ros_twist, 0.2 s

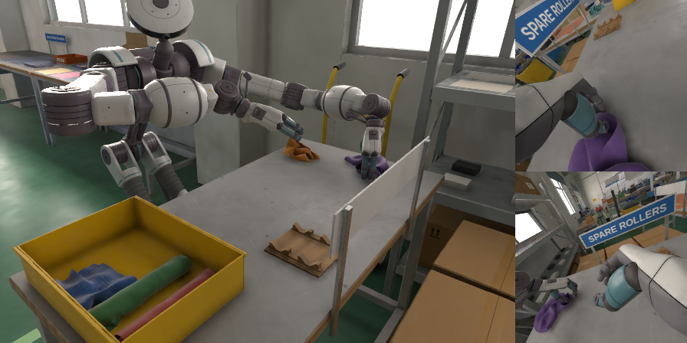R 749 25 1071, 27 77 -58, 94 -34 0, 30, tips 21 33 153, 30 83 155, 6 84 155. L 912 290 874, -3 4 -100, -50 86 5, 24, tips 22 -36 154, 30 -80 155, 6 -81 154. Base. Camera 1386 -961 1465, -56 71 -42, 78 62 1

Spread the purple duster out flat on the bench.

right_twist: {linear: {x: 0.000, y: 0.000, z: 0.000}, angular: {x: 0.00, y: 0.00, z: 0.00}}
right_gripper: {position: 0.030}
right_thumb: {thumb_x: 0.000, thumb_y: 0.000, thumb_z: 0.000}
right_index: {index_x: 0.000, index_y: 0.000, index_z: 0.000}
right_middle: {middle_x: 0.000, middle_y: 0.000, middle_z: 0.000}
left_twist: {linear: {x: 0.013, y: 0.005, z: -0.011}, angular: {x: 0.00, y: 0.00, z: 0.00}}
left_gripper: {position: 0.024}
left_thumb: {thumb_x: 0.000, thumb_y: 0.000, thumb_z: 0.000}
left_index: {index_x: 0.000, index_y: 0.000, index_z: 0.000}
left_middle: {middle_x: 0.000, middle_y: 0.000, middle_z: 0.000}
cmd_vel: {linear: {x: 0.000, y: 0.000}, angular: {z: 0.00}}
